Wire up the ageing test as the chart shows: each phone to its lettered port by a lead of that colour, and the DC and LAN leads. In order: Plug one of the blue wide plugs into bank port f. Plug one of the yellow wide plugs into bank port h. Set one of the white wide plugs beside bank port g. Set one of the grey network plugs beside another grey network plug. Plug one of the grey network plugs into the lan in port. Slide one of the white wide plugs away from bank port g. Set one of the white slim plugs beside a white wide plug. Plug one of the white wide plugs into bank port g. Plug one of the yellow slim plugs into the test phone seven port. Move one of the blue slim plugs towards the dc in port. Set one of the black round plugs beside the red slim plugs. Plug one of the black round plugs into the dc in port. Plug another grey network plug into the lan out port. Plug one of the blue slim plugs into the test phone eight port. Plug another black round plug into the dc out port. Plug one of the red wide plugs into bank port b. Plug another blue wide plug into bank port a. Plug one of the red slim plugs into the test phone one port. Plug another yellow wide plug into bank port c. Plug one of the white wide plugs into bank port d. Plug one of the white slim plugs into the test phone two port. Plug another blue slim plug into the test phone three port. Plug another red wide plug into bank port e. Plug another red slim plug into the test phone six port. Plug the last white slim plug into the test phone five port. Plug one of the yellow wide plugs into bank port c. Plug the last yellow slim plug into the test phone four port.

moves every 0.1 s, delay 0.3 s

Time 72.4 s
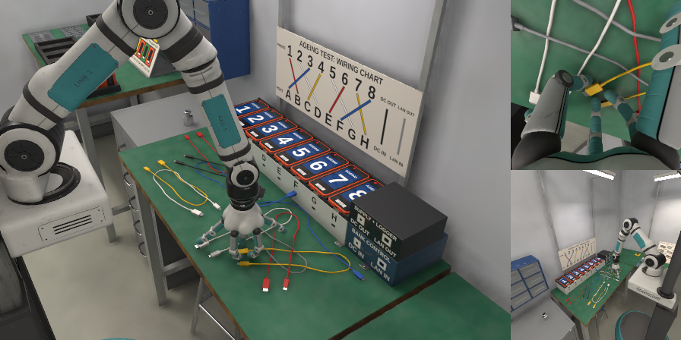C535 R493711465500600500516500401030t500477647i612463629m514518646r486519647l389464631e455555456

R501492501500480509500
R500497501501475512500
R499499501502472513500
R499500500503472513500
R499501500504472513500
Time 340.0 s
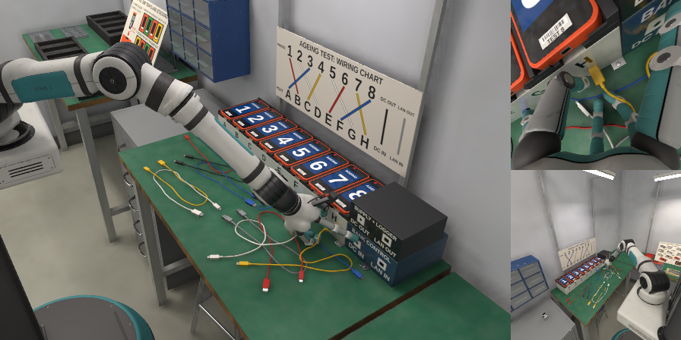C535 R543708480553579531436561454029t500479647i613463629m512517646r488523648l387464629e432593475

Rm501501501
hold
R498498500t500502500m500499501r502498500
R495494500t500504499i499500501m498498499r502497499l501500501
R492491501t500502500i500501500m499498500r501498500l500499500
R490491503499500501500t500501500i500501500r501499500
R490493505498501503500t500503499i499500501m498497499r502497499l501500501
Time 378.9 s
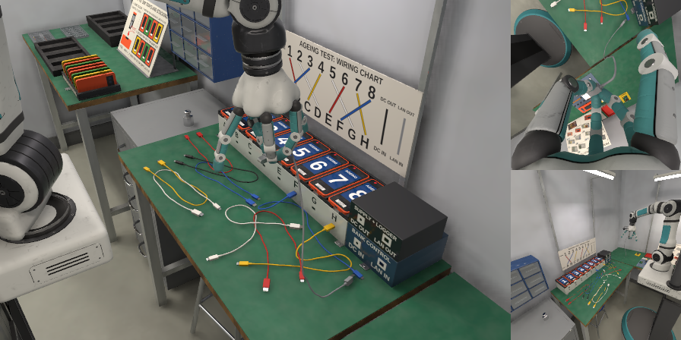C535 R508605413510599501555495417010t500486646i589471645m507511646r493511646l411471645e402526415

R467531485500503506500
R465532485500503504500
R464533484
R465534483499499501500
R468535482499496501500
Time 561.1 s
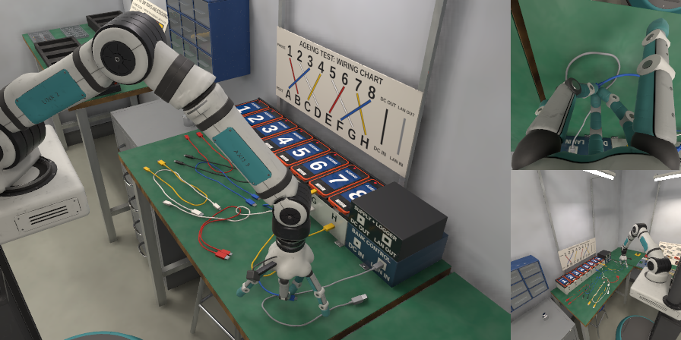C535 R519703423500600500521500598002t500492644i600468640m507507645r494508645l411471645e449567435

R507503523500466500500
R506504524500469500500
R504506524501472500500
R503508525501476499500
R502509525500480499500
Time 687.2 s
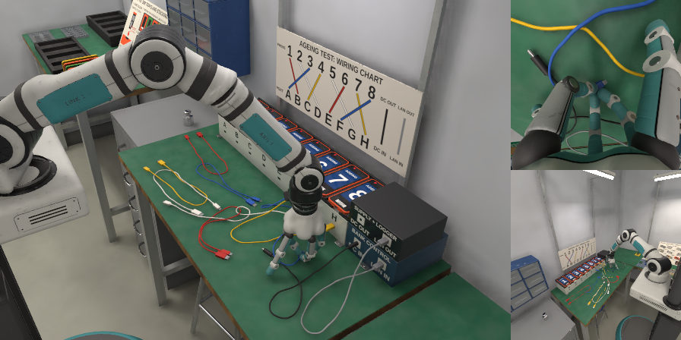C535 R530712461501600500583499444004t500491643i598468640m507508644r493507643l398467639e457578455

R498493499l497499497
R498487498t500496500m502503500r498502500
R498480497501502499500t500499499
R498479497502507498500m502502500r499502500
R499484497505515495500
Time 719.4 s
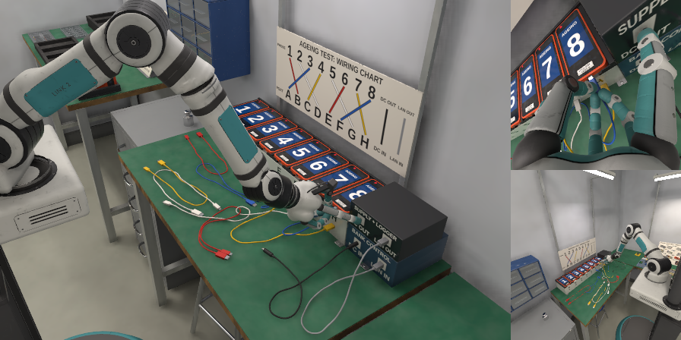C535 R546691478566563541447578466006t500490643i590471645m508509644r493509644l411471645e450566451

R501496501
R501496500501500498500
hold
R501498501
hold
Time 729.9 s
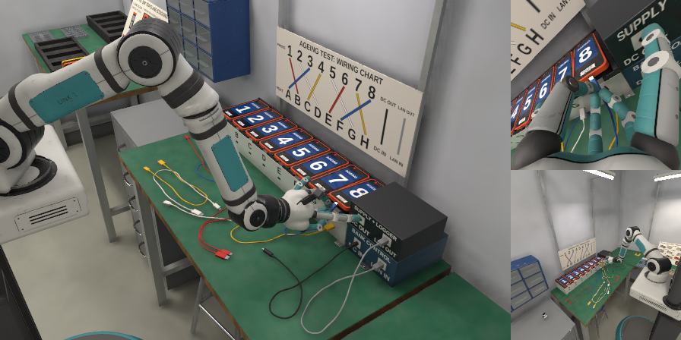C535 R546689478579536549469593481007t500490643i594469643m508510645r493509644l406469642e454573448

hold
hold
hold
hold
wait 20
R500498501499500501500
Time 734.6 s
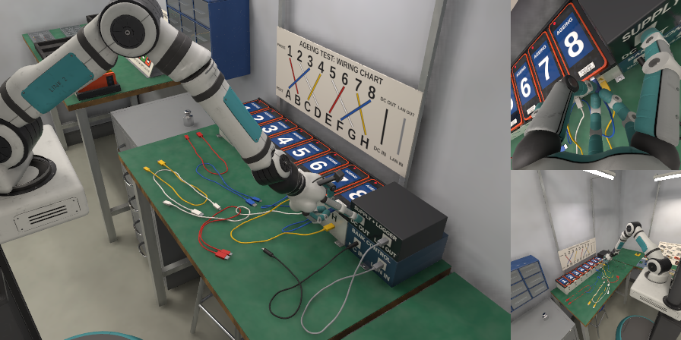C535 R546688479559573534438568462008t500489644i593473643m508510644r493510645l404469641e447562453

hold
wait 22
R501500500502498499500
R501499500503498498500
R502498500503498497500
R502498500503498496500
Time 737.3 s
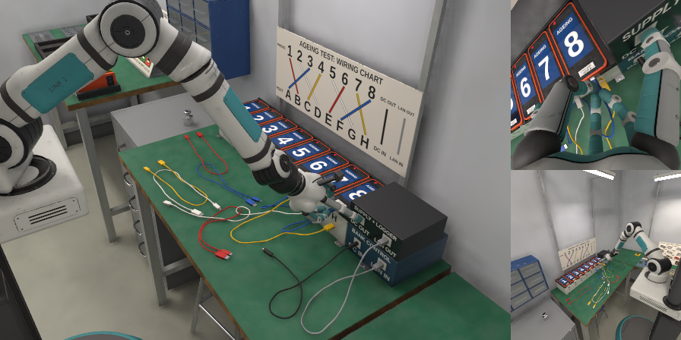C535 R546688479559573534438568462008t500489644i593473643m508510645r493510645l402468641e447562453

R502498500504498494500i505495497
R502497500504498493500
R502497501503499494500
R502497501503499494500
hold
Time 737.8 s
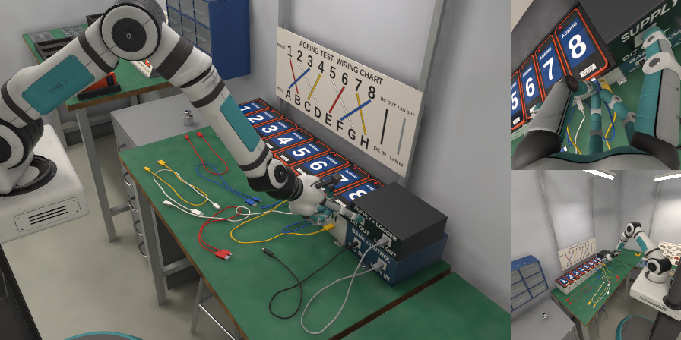C535 R547688479563567539443575465011t500489644i596471642m508512646r492512646l402468641e448563452

hold
hold
R502498502501500499500
hold
hold
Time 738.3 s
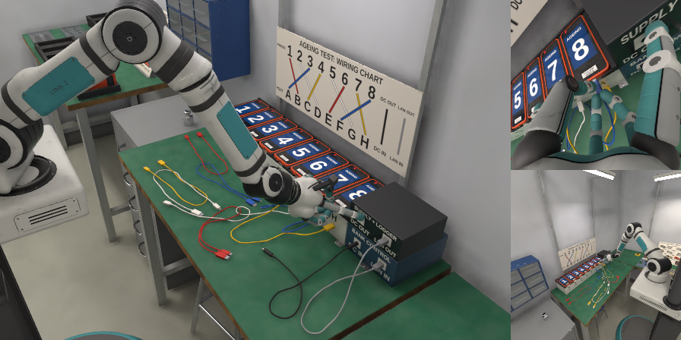C535 R547688478566562542448578466012t500488644i598468641m508513646r492513646l402468641e449564451

hold
hold
hold
hold
hold
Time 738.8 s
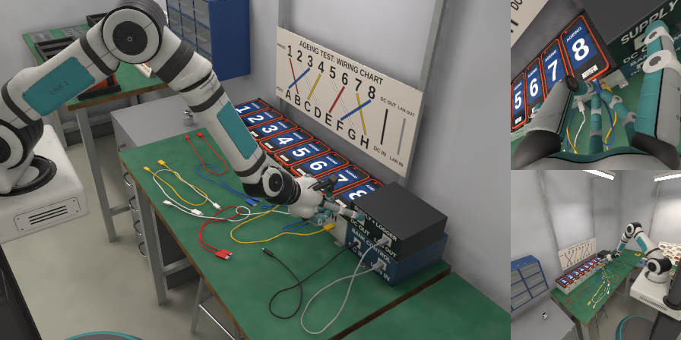C535 R547688479566562542448578467012t500488644i598468640m508513646r492513646l402468641e449564451

hold
hold
hold
hold
hold
hold
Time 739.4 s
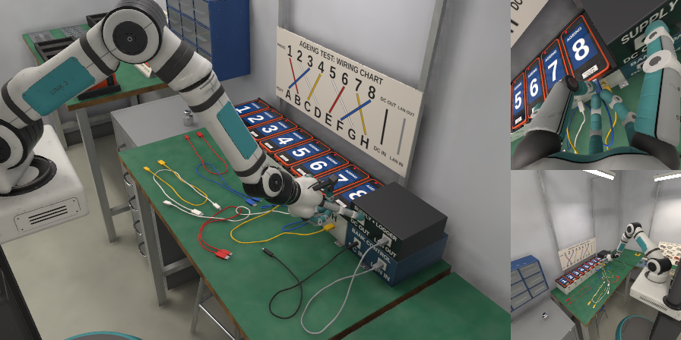C535 R547688479567562542448578467012t500488644i598468640m508513646r492512646l402468641e449564451

hold
hold
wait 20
R502498501502500497500
R502498502503500496500
R503498502504500494500
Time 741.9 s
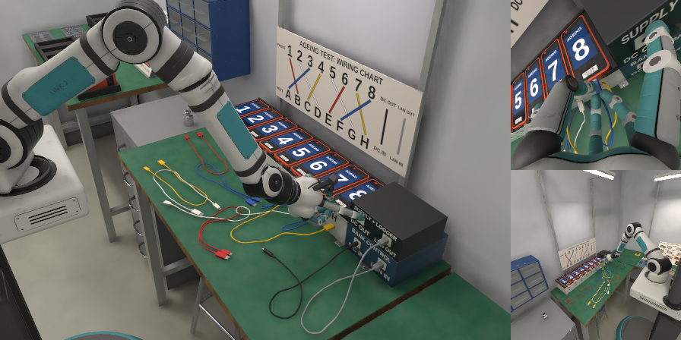C535 R547688479567562542448578467012t500488644i598468640m508513646r491512646l402468641e449564451

R503498502505500492500
R504498502505500491500
R505498502504500492500
R505497502503500495500
R505497503502500497500
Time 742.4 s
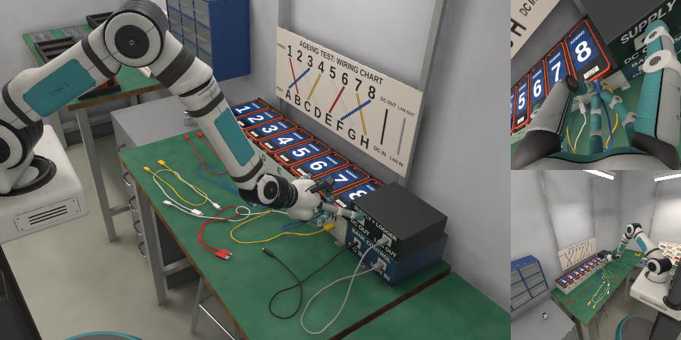C535 R547688479570557544452582470013t500488644i598468640m508514646r491513646l402468641e450566450

hold
hold
hold
hold
hold
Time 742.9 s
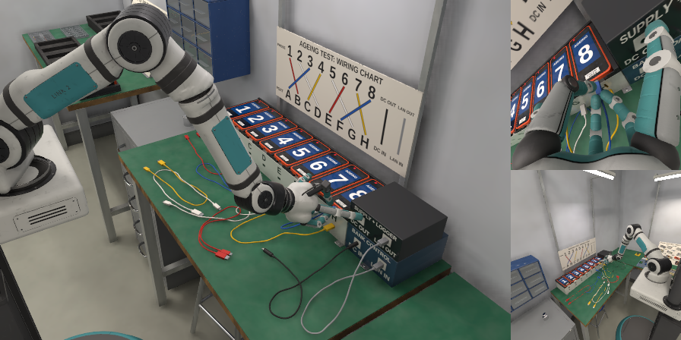C535 R546687479574550546458587474014t500488644i598468640m508514646r490514646l402468641e451567450

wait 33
R505498502501500497500
R505498502502500495500
R506498501503500494500
R505498500504500494500
R505498500504500493500
R504499501504500493500
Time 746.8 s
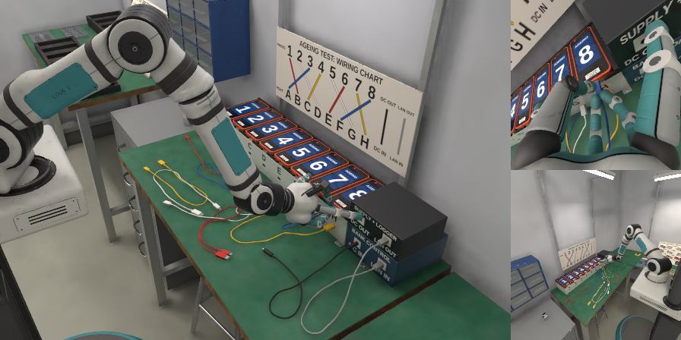C535 R547687479575548546460588474013t500488644i598468640m508514646r490513646l402468641e451568449

R504499501503501495500
hold
R505499502501500498500t500501499i499501501m497498498r503497499l502500501
Rt500502499i496501502m497497498l503501502
Ri495502503l504501502
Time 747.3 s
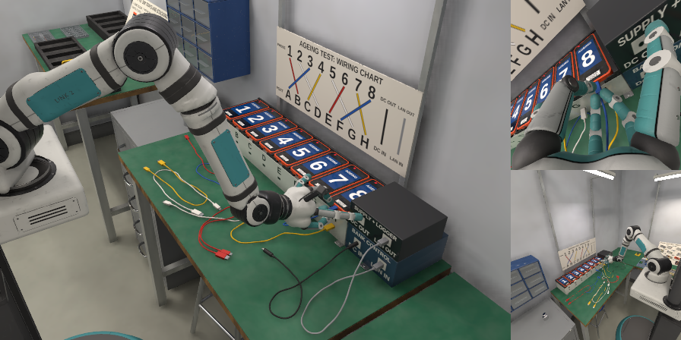C535 R547687478578539549467592479011t500488644i598468640m509511645r491511645l402468641e453571448

R505498502i495502503r503497499l504501502
Ri495502503l504501502
Rl504501502
Ri497501501l504501502
Rl503501501
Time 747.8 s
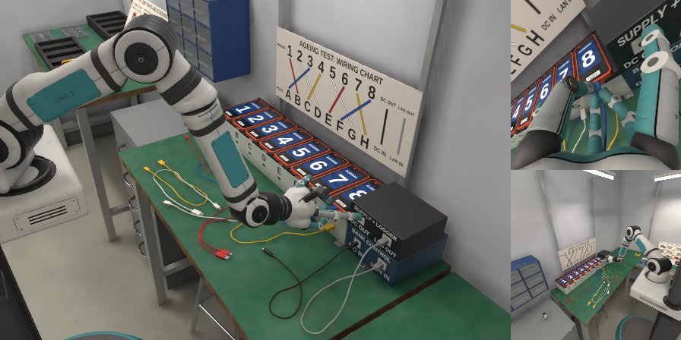C535 R547687478578538549468592480007t500490643i594470643m508510644r491509644l406469643e454572448

hold
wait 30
R505498502501500498500
R506499503502500496500
R506499503503501495500
R507498504503501496500
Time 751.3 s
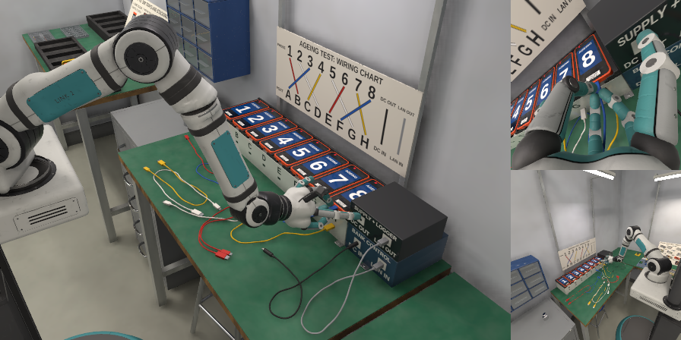C535 R547687478578538549468593480007t500490643i589471645m508509644r492509644l411471645e454572448

R507498504
hold
R507498503500500498500
hold
hold
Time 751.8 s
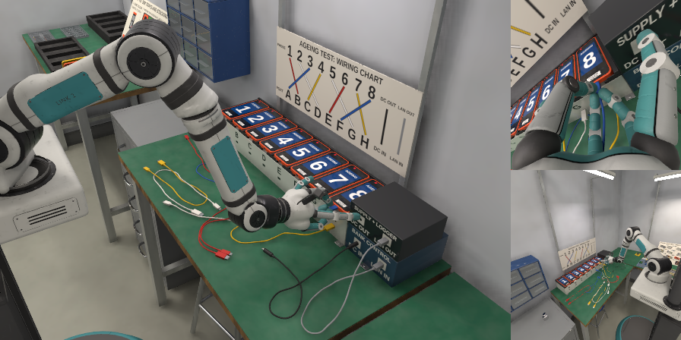C535 R547687478580534550471594483006t500490643i589471645m508509644r492508644l411471645e455574448

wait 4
R505499503
R504499502500500499500t500498501m499501500r502501500
R502500500500500500500t500500501m498500500r503500500
R500499499499500501500t500499501m499501501r502501501
R499499499499500502500t500501500m498499500r503499500l499500500
R499498499499500502500t500499500m498500500r502500500
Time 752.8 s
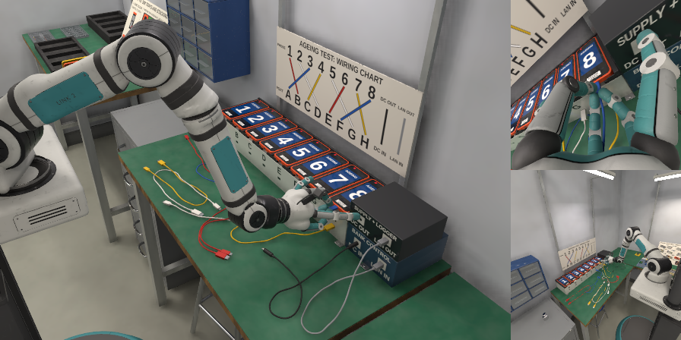C535 R547687478580534550471594482006t500490643i589471645m508508644r492508644l411471645e455574448

R499498498498500502500t500495503i519494488m501503502r499505503l481494488
R498497498498500503500t500493503m502506503r498507503l483495489
R498497499498501503500t500494502i516495489m503506502r498508502l486496491
R498497499497500504500t500498500i509497493m501502500l491497493
R496493499495500508500t500496500m503503500r497507501l493498494
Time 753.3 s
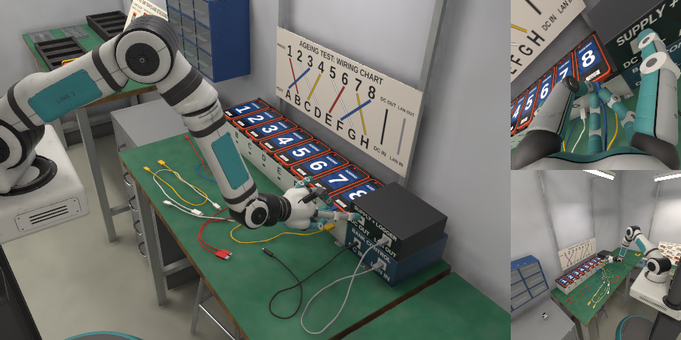C535 R547687478578538549468593480008t500488645i593470643m508510645r491509645l406469643e454572448

R494488497493499512500t500498500i504498497m501501499r499504500l495498496
R488484495491495513500t500495500m503504500r498504500
R484483491491492513500t500499500m501501500r500498499
R480483487492488510500t500497500m502503500r498500499
R475486485493483507500t500497500m502503500
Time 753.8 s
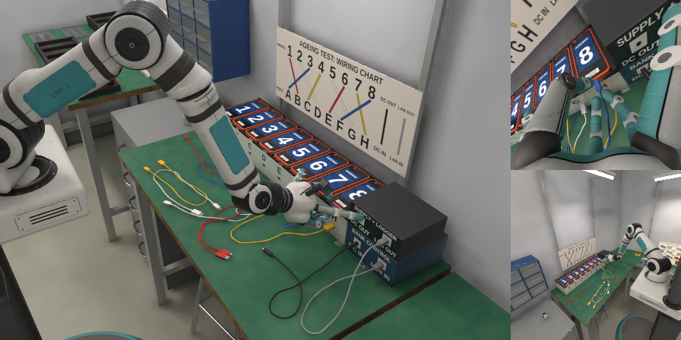C535 R545685477573551546457586473024t500481646i612464630m511515647r488519647l388464630e449564448

R472489485495479505500t500498500m501502500
R472493486496473504500t500498500m501502500r499501500
R473498487496468504500m501501500
R476504489496465503500
R479508492496464502500
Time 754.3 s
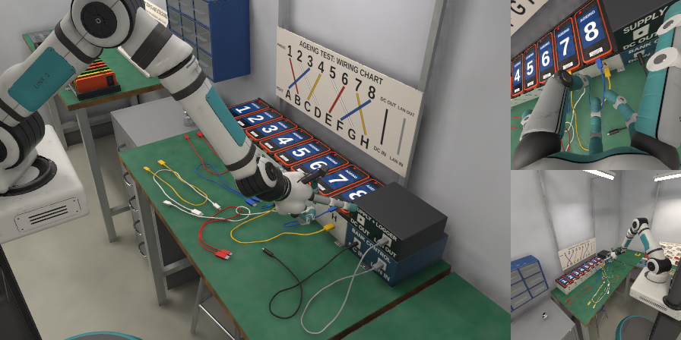C535 R533678471551568553455573449030t500477646i613463629m513519646r486519646l387463629e440554443

R481509493496463502500
R482510493496463502500
R483513494497463501500
R485516495498464501500
R488521496499464501500
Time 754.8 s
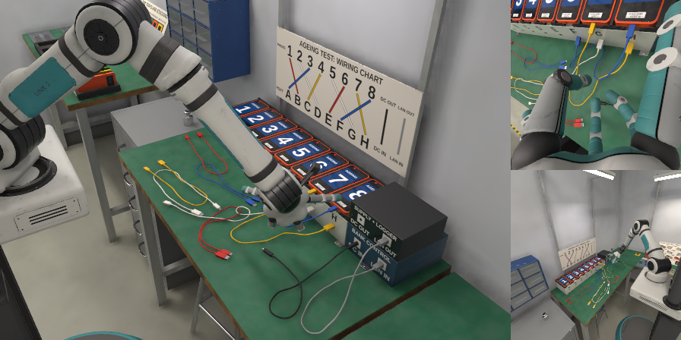C535 R521680466510575566492567426032t500476646i613463629m514520646r486519646l387463629e445560437

R490525497500466500500
R492531499500473500500
R495533500500481500500
R497528500500489500500
R498520500500495500500
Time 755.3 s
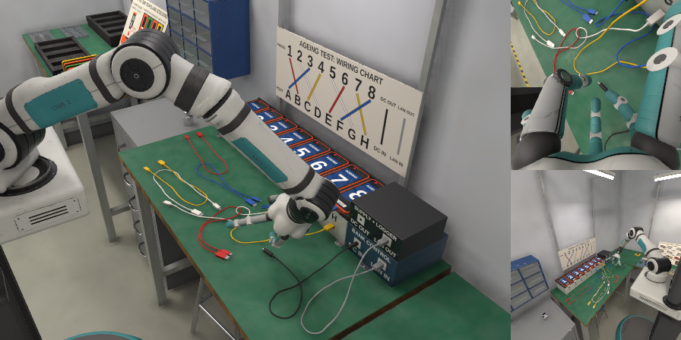C535 R513690462467577555540564435033t500476646i613463629m514520646r486519646l387463629e455577438

R499510500
hold
hold
hold
R498505501500499500500
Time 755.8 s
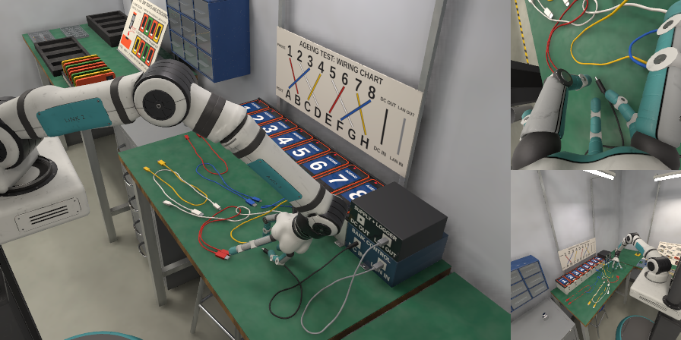C535 R511704462457576548552564444033t500476646i613463629m514520646r486519646l387463629e461590440

R498511503
R498513502
R499510501t500501500m499499500r501499500
R498507500
R499503500t500505498i498501502m497496498r503497498l503501503
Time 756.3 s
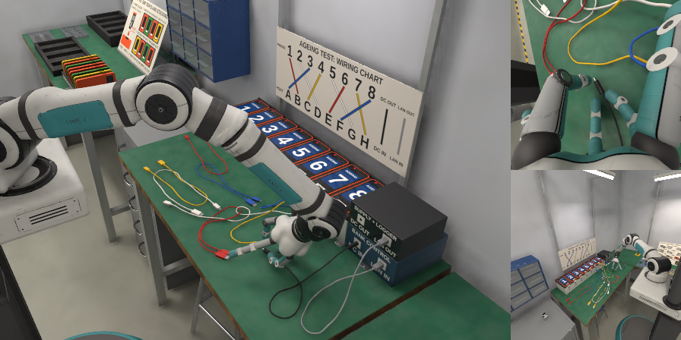C535 R511706463456576547553564444033t500476646i613463629m514520646r486519646l387463629e461592441

R500501500t500502500i500500499m499498500r501498500l500501500
R499501500i500500499m499500500r500499500
R499501500t500502499i499500501m499498499r501498499l501500501
R499501499t500504498i496502504m498497499r502498499l503500503
R499502499t500506497i494502505m497497498r503497498l505501504
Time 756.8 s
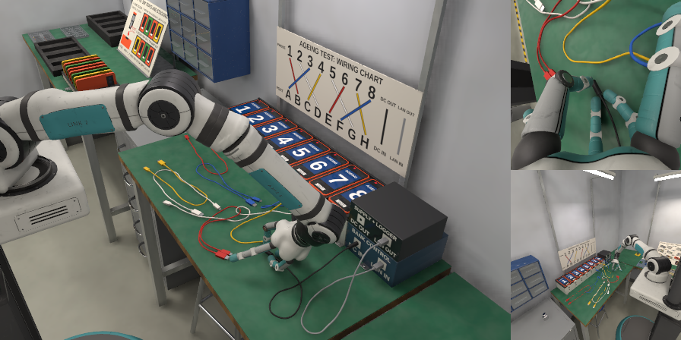C535 R511710463456577547553564444026t500479646i611464631m512517646r488517645l389464631e462595441

R500501499t500502500i494502505m499499500r501499500l507502505
R500501499t500502499i494502505m499499499r502499499l506502505
R500501499t500500501i494502505m500501501r500501501l506502504
R500502499t500502499i494502504m499500500r501500500l506502504
R500502499t500500501i494502504m500501501r500501501
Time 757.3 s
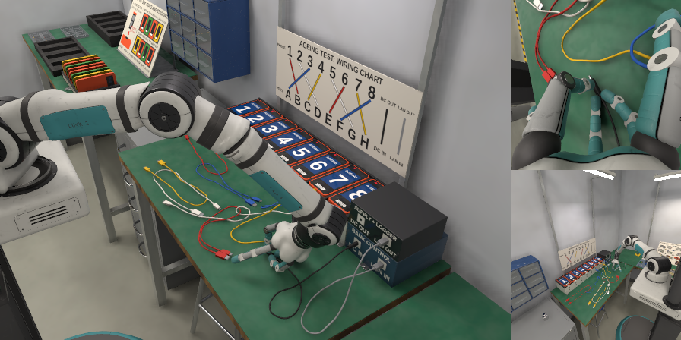C535 R511711462456577547553564444017t500483644i606466635m510513644r490513644l396466637e462596440

R500502499t500502500i495502503m499501501r501501501l505502503
R500502499t500502499i494502503m498501501r502501501l505502503
Rt500503499i495502503m498501501r502501501
Ri495502503l504501502
Rt500499501i495501502m499503502r501503502
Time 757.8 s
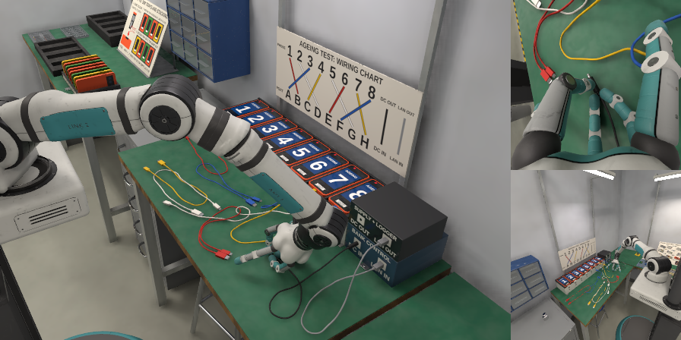C535 R512712462456577547553564444012t500485644i597469641m510509643r490509643l404469642e462597440

Rt500501500i497501501m498502501r502502501
Rt500502499i498501501m498501500l502501501
Rr503501500l502501501
Rm498501500l502501501
Rt500501500i499500500
Rl501500500
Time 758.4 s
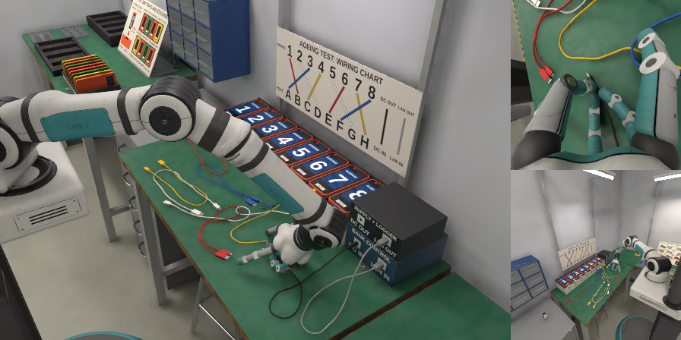C535 R512712462456577547553564444008t500488643i590471645m509508643r491508643l408470644e462597440

Rl501500500
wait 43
R499497500
R499494500
R499491500t500501500m497500500
R499489500
R499488500r502500500
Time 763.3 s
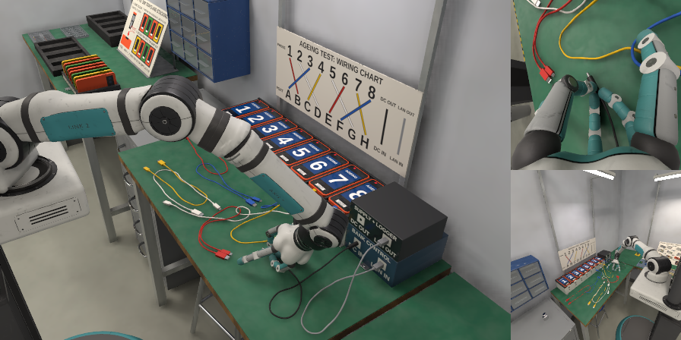C535 R512712462456577547553564444007t500489643i589471645m509508643r492508643l411471645e462597440

R498488500r503499499
Rt500501500m497499499
R499497500
R499499501
Rm497499499
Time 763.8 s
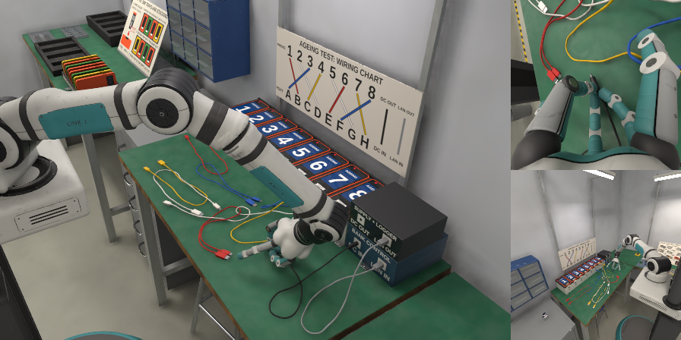C535 R512707462456577547553564444007t500490643i589471645m508509644r492509644l411471645e462593440

R499499500
Rr503498499
hold
Rm497499499
Rt500501500
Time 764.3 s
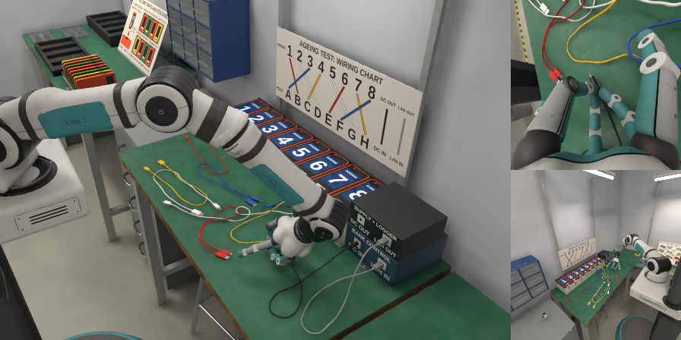C535 R512706462456577547553564444006t500491643i589471645m508509644r492508644l411471645e461593440

Rm497499499
hold
Rm497498499r504499499
hold
Rt500501500m496498499
Rr504498499
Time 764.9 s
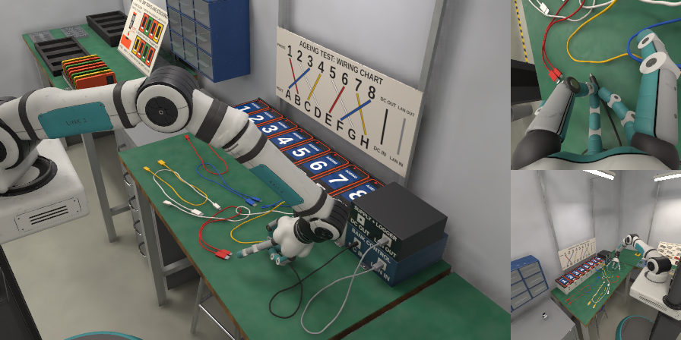C535 R512706462456577547553564444005t500492643i589471645m508508644r492508644l411471645e461593440

Rm496498498r504498498
Rt500501500r504498498
hold
hold
hold
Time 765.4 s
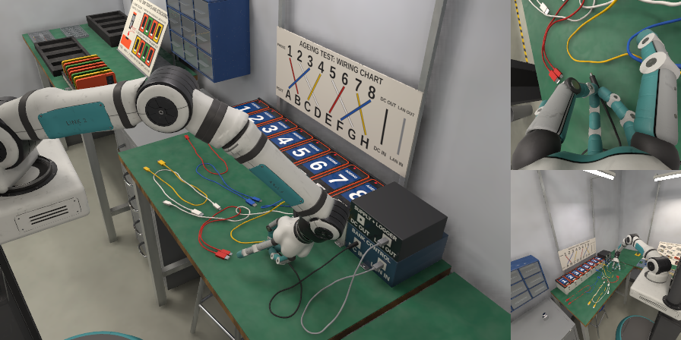C535 R512706462456577547553564444003t500493643i589471645m508507645r492507645l411471645e461593440

hold
Rm496498498
hold
hold
hold
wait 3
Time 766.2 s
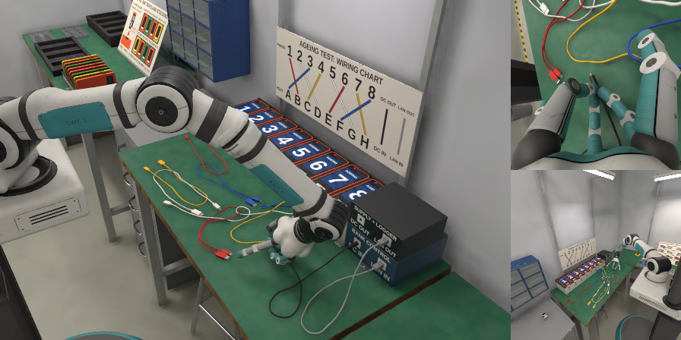C535 R512706462456577547553564444002t500493643i589471645m508506645r492506645l411471645e461593440

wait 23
R499495500
R500491499500502500500
R501485498500504500500
R501481497500505500500
R503477496500508500500
R505476495500512500500
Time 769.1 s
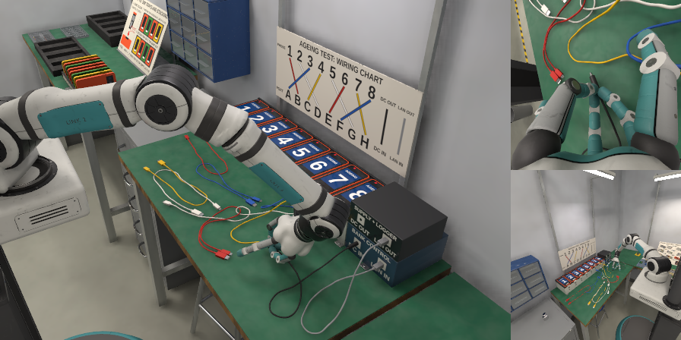C535 R512704461457577548552564444002t500493643i589471645m508506645r492506645l411471645e461591440

R508477492500518500500
R510478491500523500500
R512478490500527500500
R514480490500528500500
R516483490500529500500
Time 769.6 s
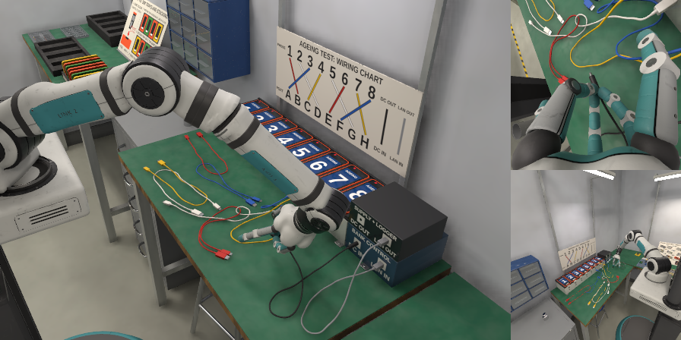C535 R515693459467577555540564434002t500493643i589471645m508506645r492506645l411471645e457581436

R517486492500531499500
R519488493500532499500
R520489493500532500500
R521491495500532500500
R521493497501532499500
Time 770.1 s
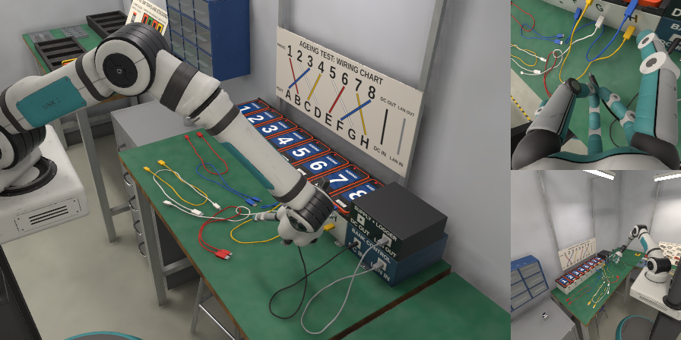C535 R525684454500577564501564423002t500493643i589471645m508506645r492506645l411471645e450569432

R521496499501531499500
R522498501500530499500
R521498504500526498500
R519499506501522498500
R517499506501517499500
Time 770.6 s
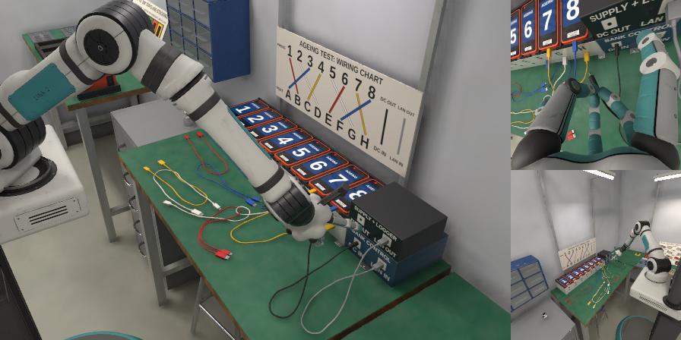C535 R538680451536576554457565437002t500493643i589471645m508506645r492506645l411471645e445561433

R515499507500512499500
R511500505500508498500
R507500504500505499500
hold
hold
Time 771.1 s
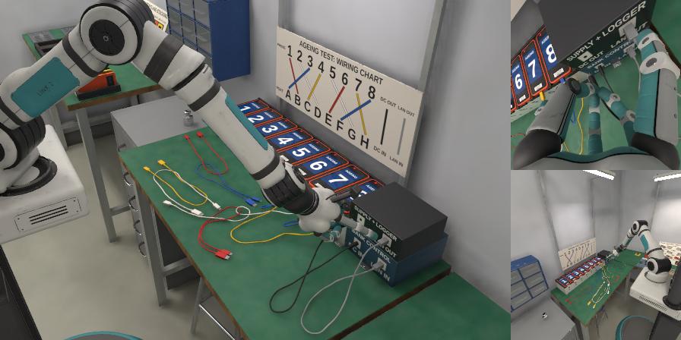C535 R549680453555575538438567458002t500493643i589471645m508506645r492506645l411471645e445560439

hold
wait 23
R500498500
R502498501501500498500
R505498503502501497500
R507499504502501497500
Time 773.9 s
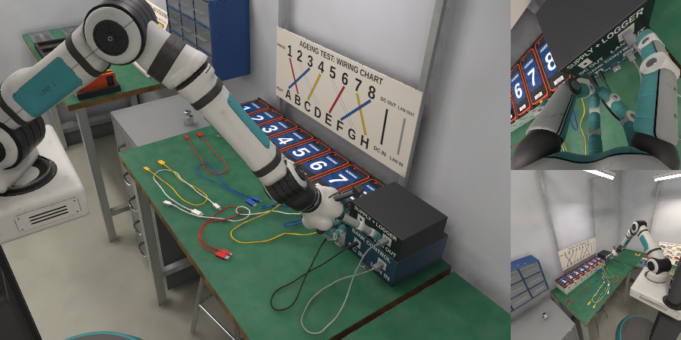C535 R551681454557574535437567461002t500493643i589471645m508506645r492506645l411471645e446560441

R508498505501500497500
R506499504501500498500
R503500503
R501501502
R501501502
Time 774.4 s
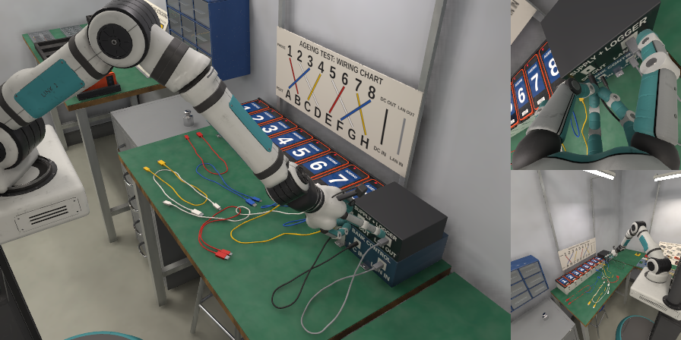C535 R555680456560571537440570463002t500493643i589471645m508506645r492506645l411471645e447562441

R501501502
R501501502
R501500502
R502500502m496498498
R502500502r504498498
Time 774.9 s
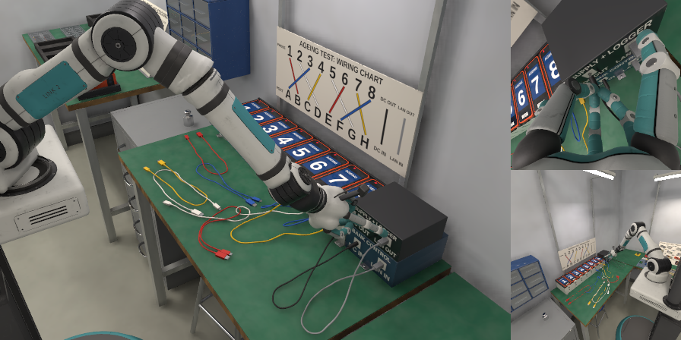C535 R556681457561571537440571463002t500493643i589471645m508506645r492507645l411471645e448563441

R502499502
hold
R502497501
hold
hold
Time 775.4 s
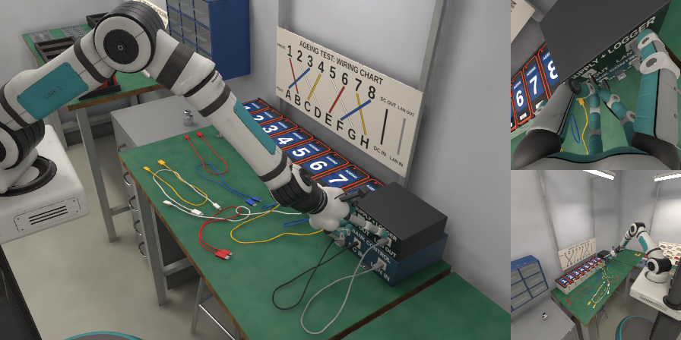C535 R556683458560571537440571463003t500493643i589471645m507509645r492508645l411471645e449564442

hold
hold
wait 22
R500495501503499495500
R499492500506499491500
R500492498505500491500
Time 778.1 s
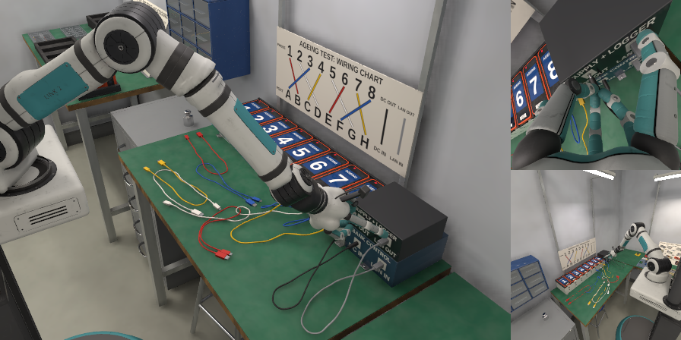C535 R557683458560571537439571463004t500493643i589471645m507509646r492509646l411471645e449564442

R501494499503500494500t500499501i502499500m498496498r503497498l499500499
R502496501i505498498r503497498l496499498
R502498502501500498500i506498497m497497498l494498497
R502498502501500497500i505499497r503497498l494498497
R503498502502500496500i504499498l495498498
